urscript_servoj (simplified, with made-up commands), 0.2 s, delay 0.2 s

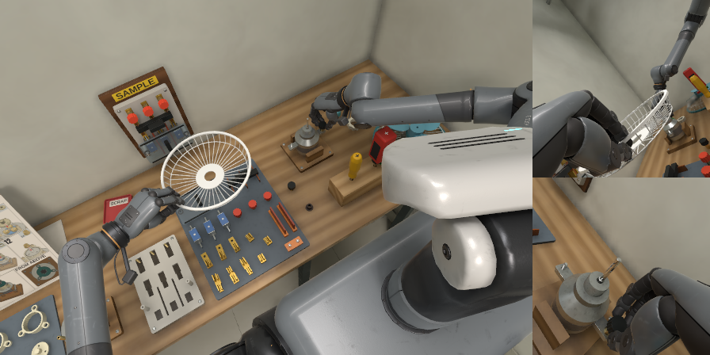R joints 33 76 -58 110 48 -37 37, 574 -284 101, -1 -1 -100, 94 33 -1, 14, tips 17 31 123, 25 64 124, 6 59 123, -14 43 57. L joints -3 54 4 113 126 -59 -69, 490 209 230, 24 -64 -73, -25 68 -69, 0, tips 17 -42 123, 24 -54 124, 6 -51 124, -14 -43 57. Torso joints 721. Base. Camera 58 140 928, 47 -18 -87, -50 -86 -9
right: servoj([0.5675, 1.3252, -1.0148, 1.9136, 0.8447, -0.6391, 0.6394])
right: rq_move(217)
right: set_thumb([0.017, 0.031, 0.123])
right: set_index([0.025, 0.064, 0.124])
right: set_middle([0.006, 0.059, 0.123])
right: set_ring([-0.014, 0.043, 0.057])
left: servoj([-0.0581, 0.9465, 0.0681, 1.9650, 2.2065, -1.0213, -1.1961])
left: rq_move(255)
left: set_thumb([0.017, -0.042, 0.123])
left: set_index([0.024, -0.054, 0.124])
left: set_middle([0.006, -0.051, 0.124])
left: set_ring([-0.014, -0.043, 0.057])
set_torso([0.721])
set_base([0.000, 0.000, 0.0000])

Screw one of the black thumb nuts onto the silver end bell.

right: servoj([0.5556, 1.3133, -1.0205, 1.9260, 0.7222, -0.6716, 0.8057])
right: rq_move(254)
right: set_thumb([0.019, 0.045, 0.119])
right: set_index([0.024, 0.059, 0.122])
right: set_middle([0.006, 0.054, 0.121])
right: set_ring([-0.013, 0.043, 0.057])
left: servoj([-0.0561, 0.9439, 0.0685, 1.9603, 2.2092, -1.0239, -1.1988])
left: rq_move(253)
left: set_thumb([0.027, -0.088, 0.091])
left: set_index([0.021, -0.022, 0.102])
left: set_middle([0.007, -0.024, 0.104])
set_base([0.000, 0.000, -0.0003])
